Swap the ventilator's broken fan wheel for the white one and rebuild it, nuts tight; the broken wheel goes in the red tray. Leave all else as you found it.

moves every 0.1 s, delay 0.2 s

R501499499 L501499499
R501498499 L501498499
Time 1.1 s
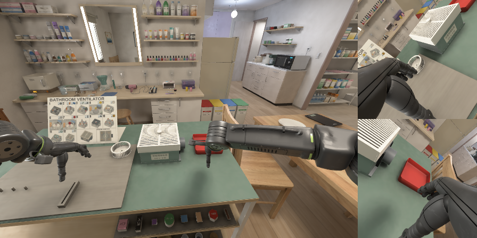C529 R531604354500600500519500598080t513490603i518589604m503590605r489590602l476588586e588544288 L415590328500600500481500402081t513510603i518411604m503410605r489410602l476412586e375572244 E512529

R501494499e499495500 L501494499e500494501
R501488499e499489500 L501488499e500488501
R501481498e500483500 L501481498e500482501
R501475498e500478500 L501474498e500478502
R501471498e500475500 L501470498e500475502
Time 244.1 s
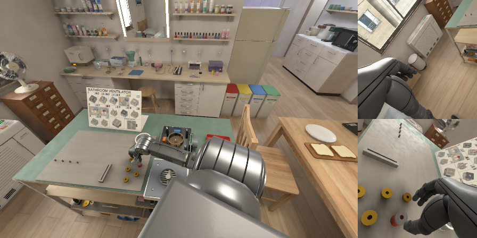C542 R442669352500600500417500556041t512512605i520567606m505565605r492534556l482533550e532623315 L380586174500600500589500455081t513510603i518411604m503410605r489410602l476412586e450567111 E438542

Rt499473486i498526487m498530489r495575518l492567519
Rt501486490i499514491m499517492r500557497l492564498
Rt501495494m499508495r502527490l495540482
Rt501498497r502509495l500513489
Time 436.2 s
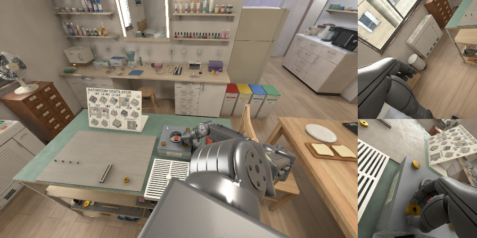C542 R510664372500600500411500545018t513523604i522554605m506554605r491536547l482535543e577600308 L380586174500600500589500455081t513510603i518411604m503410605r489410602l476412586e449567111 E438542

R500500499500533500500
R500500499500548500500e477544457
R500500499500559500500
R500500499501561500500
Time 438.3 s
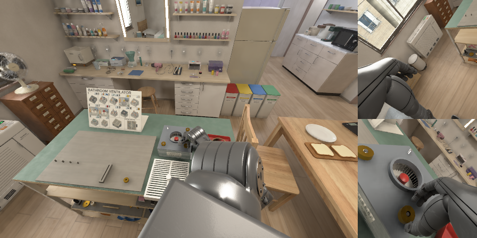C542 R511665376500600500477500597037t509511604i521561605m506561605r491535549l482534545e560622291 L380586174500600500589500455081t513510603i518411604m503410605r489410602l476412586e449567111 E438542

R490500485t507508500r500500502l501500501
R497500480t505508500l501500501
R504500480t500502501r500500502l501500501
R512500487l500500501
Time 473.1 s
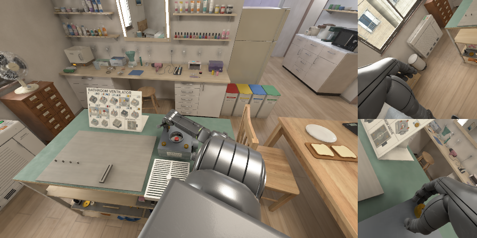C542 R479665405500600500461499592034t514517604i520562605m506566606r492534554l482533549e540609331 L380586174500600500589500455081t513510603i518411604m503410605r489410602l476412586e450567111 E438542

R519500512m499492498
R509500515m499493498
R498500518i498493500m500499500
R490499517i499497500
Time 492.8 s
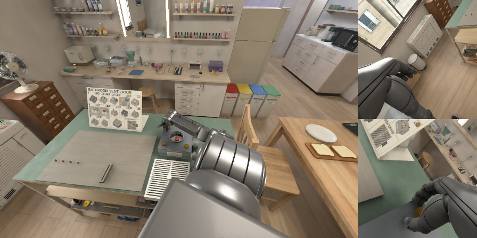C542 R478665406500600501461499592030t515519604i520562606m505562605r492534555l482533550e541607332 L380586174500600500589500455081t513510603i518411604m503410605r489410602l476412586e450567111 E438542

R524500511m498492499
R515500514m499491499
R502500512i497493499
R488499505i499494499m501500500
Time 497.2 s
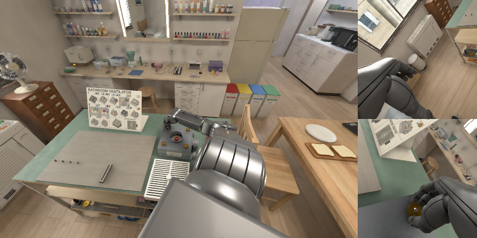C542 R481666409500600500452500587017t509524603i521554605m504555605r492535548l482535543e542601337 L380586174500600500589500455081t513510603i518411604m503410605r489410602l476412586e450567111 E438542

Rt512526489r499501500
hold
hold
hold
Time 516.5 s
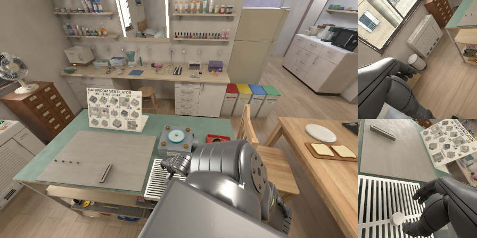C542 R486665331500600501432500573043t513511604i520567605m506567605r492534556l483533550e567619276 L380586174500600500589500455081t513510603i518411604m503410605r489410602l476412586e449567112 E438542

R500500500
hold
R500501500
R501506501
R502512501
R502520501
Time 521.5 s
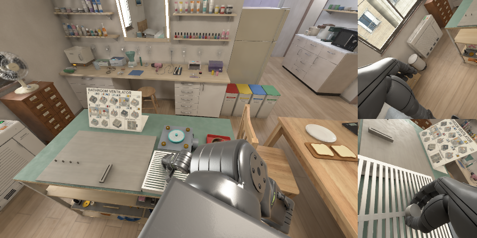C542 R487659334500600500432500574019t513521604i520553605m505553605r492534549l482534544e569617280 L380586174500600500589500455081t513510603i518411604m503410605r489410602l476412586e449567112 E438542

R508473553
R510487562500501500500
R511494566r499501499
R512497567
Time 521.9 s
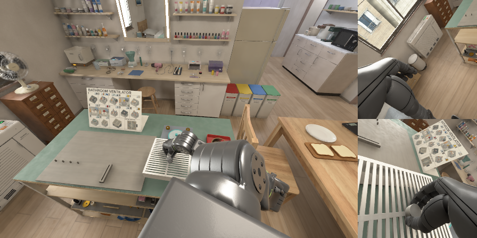C542 R489645349500600500432500573019t513521604i520553605m505553605r492534548l482535543e569614296 L380586174500600500589500454081t513510603i518411604m503410605r489410602l476412586e449567111 E438542

R511498567
R511498567
R511499566
R512501564
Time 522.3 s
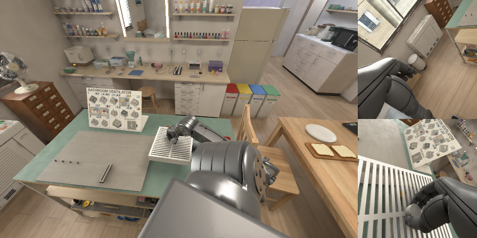C542 R492645368500600499432501574019t513521604i520553605m505553605r491535547l482535543e568611306 L380586174500600500589500454081t513510603i518411604m503410605r489410602l476412586e449567111 E438542

R510507554
R507517536
R504524519t500518495r500501500
R503525507
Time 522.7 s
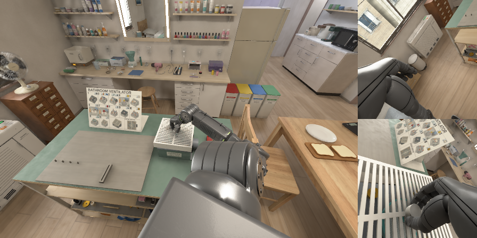C542 R495647389500600499433501574019t513521604i520553605m505553605r491535547l482535543e562607319 L380586174500600500589500455081t513510603i518411604m503410605r489410602l476412586e449567111 E438542

R502519501
R501511499
hold
hold
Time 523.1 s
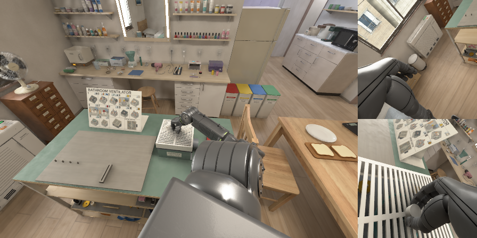C542 R495654391500600500433500574019t512521604i520552605m505553605r491536547l482535543e561608319 L380586174500600500589500455081t513510603i518411604m503410605r489410602l476412586e449567111 E438542

hold
hold
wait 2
R501499499
R501498498
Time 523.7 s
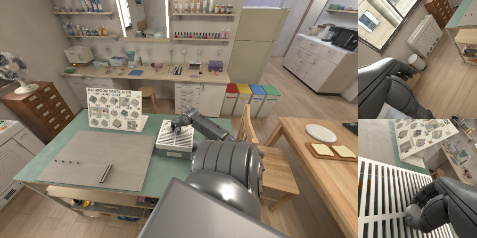C542 R495654391500600500433500574019t512521604i520552605m505553605r491536547l482535543e560608318 L380586174500600500589500455081t513510603i518411604m503410605r489410602l476412586e449567111 E438542

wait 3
R500502500
R499505500501500499500
R499507500
R500508499
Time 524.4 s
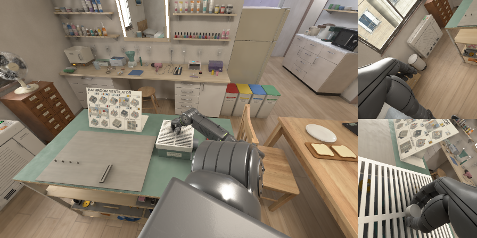C542 R495654391500600500433500574019t512521604i520552605m505553605r491536547l482535543e561609318 L380586174500600500589500455081t513510603i518411604m503410605r489410602l476412586e449567111 E438542

hold
hold
hold
hold
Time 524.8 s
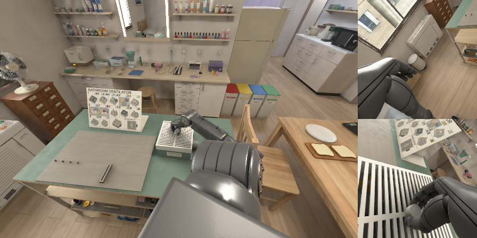C542 R495657391501600501433500574019t512521604i520552605m505553605r491536547l482535543e560609318 L380586174500600500589500455081t513510603i518411604m503410605r489410602l476412586e449567111 E438542

R500503500
R500505500
R501506500
R501508500
R501510500
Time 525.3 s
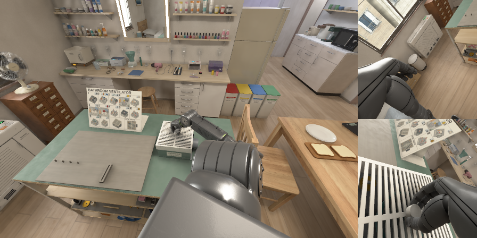C542 R495657391501600501433500574019t512521604i520552605m505553605r491536547l482535543e559609319 L380586174500600500589500455081t513510603i518411604m503410605r489410602l476412586e449567112 E438542

R501512500
hold
Rt502519494
hold
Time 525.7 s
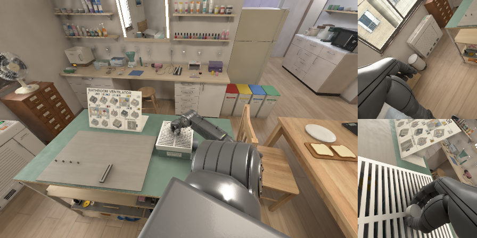C542 R495657392501600501433500574019t512521604i519552605m505553605r491536547l482535543e559610320 L380587174500600500589500455081t513510603i518411604m503410605r489410602l476412586e449567112 E438542

hold
R501507500
R501503499
R501499499
R501496499
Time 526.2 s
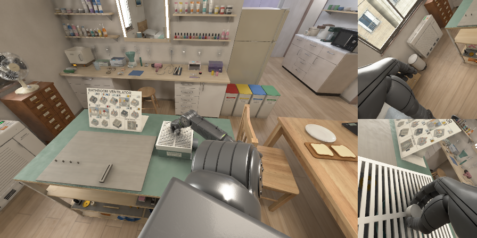C542 R495657392501600501433500574019t512521604i519552605m505553605r491536547l482535543e559610319 L380587174500600500589500455081t513510603i518411604m503410605r489410602l476412586e449567112 E438542

R501495499
hold
hold
hold
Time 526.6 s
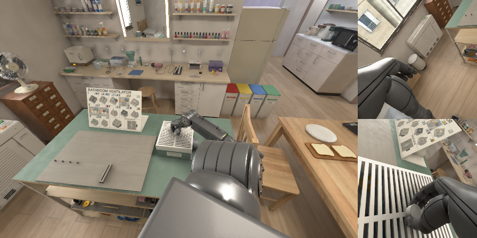C542 R495657390501600501433500574019t512521604i520552605m505553605r491536547l482535543e560609318 L380586174500600500589500455081t513510603i518411604m503410605r489410602l476412586e449567111 E438542

R500496499t501509498i499495499m500496498
Rt500499500i500499500m500499500
Ri500501500m500501500
Rt500499500i500502500m500502500
Rt500499500i500503500m500502500
Rt500498500i500503500m500503500
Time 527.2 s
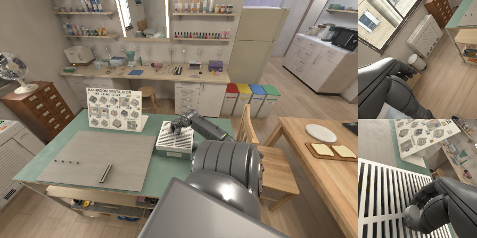C542 R495656391501600501433500574023t512519604i520554605m505555606r491536547l482535543e560609318 L380586174500600500589500455081t513510603i518411604m503410605r489410602l476412586e449567111 E438542

Rt500493500i500509500m500509500r500499503l500499503
R501500500t500492500i500512500m500512500
Rr500499506l501498505
Rt501497500r500499504l500500503
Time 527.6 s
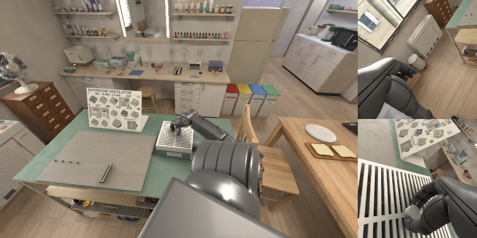C542 R495656391501600501433500574033t512515604i520560606m505561606r492535549l482535544e560609318 L380586174500600500589500455081t513510603i518411604m503410605r489410602l476412586e449567111 E438542

Rr500500503
Rm501500499r500500502l500500501
Rl500500501
hold
Rr500500501l500500501
Rt500501500
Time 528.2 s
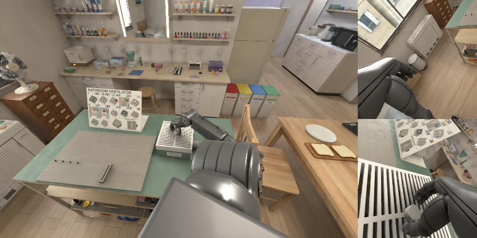C542 R495656391501600501433500574044t513510604i520568606m506568605r492534555l481534549e560609318 L380586174500600500589500455081t513510603i518411604m503410605r489410602l476412586e449567111 E438542

Rr500499501
hold
R501499500t500497500i500503500m500503500
R501493500t500492500i500508500m500509500l501499501
R501486500t500486500i500514500m500514500
R501478499t500483499i500516499m500516500
R503474500500501500500t500486499i500513499m500514500
R512471504500505500500i500508499
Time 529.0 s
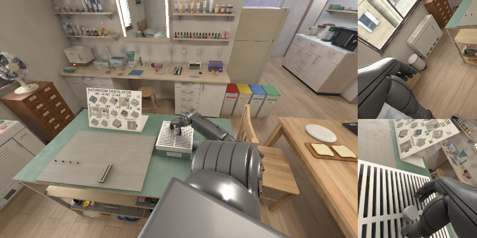C542 R495654391501600501433500574059t513504605i520576606m506576605r492533556l482533550e560609318 L380586174500600500589500455081t513510603i518411604m503410605r489410602l476412586e449567111 E438542

R523470508500510500500
R535472513500515501500
R544475516500519501500
R549478518500521501500
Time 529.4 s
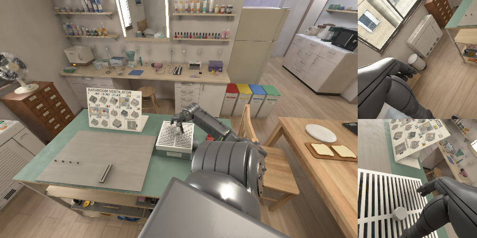C542 R498645392501600501436500577080t513490603i520589604m506589605r492533556l482533550e563606319 L380586174500600500589500455081t513510603i518411604m503410605r489410602l476412586e450567111 E438542

R551479518500523500500
R552479519500523500500
R552479519500523500500e509492499
R551480519499523500500e514484502
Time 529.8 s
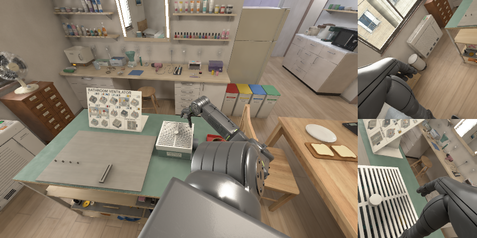C542 R514637399500600501458499591080t513490603i520588605m506590605r492533556l482533550e567605316 L380586174500600500589500455081t513510603i518411604m503410605r489410602l476412586e449567111 E438542

R550480518500522500500e515480505
R546482517500520499500e517475506
R540484514500518499500e514478505
R530487511500514499500e509484505
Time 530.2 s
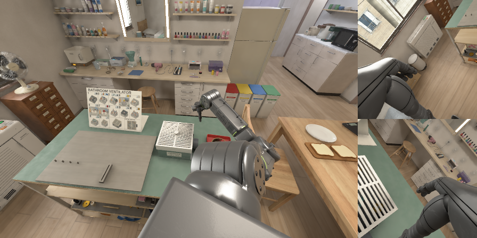C542 R529631404499600500479500598080t513490603i520588605m506590605r492533556l482533550e570601317 L380586174500600500589500455081t513510603i518411604m503410605r489410602l476412586e449567111 E438542

R522491508500510500500
R513494505500506500500
hold
hold
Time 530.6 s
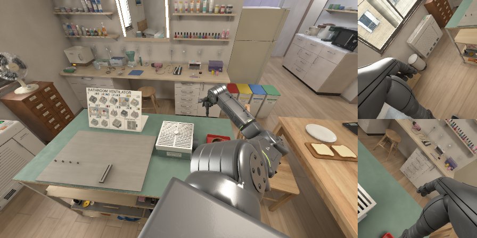C542 R540626409499600500497500600080t513490603i520588605m506590605r492533556l482533550e573595318 L380586174500600500589500455081t513510603i518411604m503410605r489410602l476412586e449567111 E438542

hold
R500500499
hold
hold
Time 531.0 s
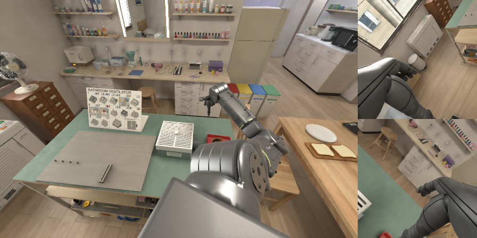C542 R541626409500600500499500600080t513490603i520588605m506590605r492533556l482533550e573595319 L380586174500600500589500455081t513510603i518411604m503410605r489410602l476412586e449567111 E438542

hold
R500500500
hold
hold
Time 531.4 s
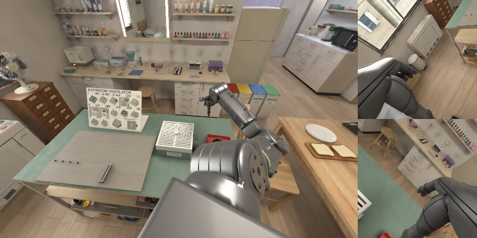C542 R541626409500600500499500600080t513490603i520588605m506590605r492533556l482533550e573595318 L380586174500600500589500455081t513510603i518411604m503410605r489410602l476412586e449567111 E438542

hold
hold
hold
hold
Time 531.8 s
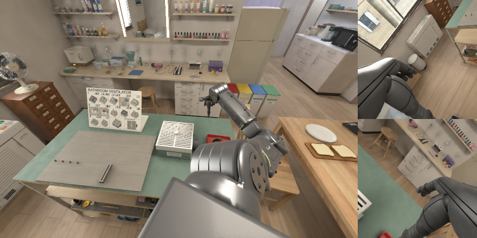C542 R541626409500600500499500600080t513490603i520588605m506590605r492533556l482533550e573595319 L380586174500600500589500455081t513510603i518411604m503410605r489410602l476412586e449567111 E438542

done
